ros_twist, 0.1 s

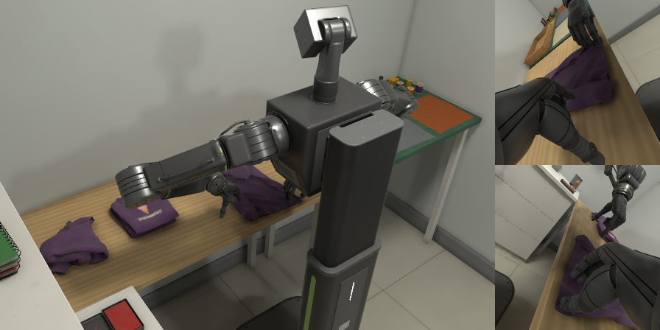R 211 -90 20, 4 23 -97, 16 96 23, 29, tips 13 14 105, 17 56 106, 4 56 105, -10 56 102, -23 58 91. L 260 146 59, 0 0 -100, -35 94 0, 61, tips 13 11 103, 13 -89 104, 5 -37 63, -8 -34 56, -18 -32 50. Base. Camera -800 892 1181, 64 -49 -59, -59 -81 3

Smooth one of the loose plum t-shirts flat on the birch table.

right_twist: {linear: {x: -0.001, y: 0.000, z: -0.023}, angular: {x: -0.49, y: 0.08, z: 0.00}}
right_gripper: {position: 0.034}
right_thumb: {thumb_x: -0.001, thumb_y: 0.016, thumb_z: -0.001}
right_index: {index_x: 0.000, index_y: 0.000, index_z: 0.000}
right_middle: {middle_x: 0.000, middle_y: 0.000, middle_z: 0.000}
right_ring: {ring_x: 0.000, ring_y: 0.000, ring_z: 0.000}
right_little: {little_x: 0.000, little_y: 0.000, little_z: 0.000}
left_twist: {linear: {x: 0.000, y: 0.000, z: 0.000}, angular: {x: 0.00, y: 0.00, z: 0.00}}
left_gripper: {position: 0.061}
left_thumb: {thumb_x: 0.000, thumb_y: 0.000, thumb_z: 0.000}
left_index: {index_x: 0.000, index_y: 0.000, index_z: 0.000}
left_middle: {middle_x: 0.000, middle_y: 0.000, middle_z: 0.000}
left_ring: {ring_x: 0.000, ring_y: 0.000, ring_z: 0.000}
left_little: {little_x: 0.000, little_y: 0.000, little_z: 0.000}
cmd_vel: {linear: {x: 0.000, y: 0.000}, angular: {z: 0.00}}
